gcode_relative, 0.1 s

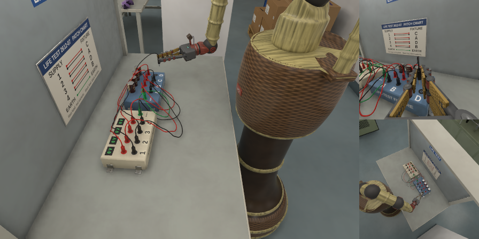R 516 -347 157, 97 22 -12, 23 -97 4, 11. Base. Camera 522 748 730, -7 -73 -68, -100 9 0

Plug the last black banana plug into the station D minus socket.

G91 G1 X4.8 Y-0.7 Z-9.9 A0.0 B0.0 C0.0 S0.0
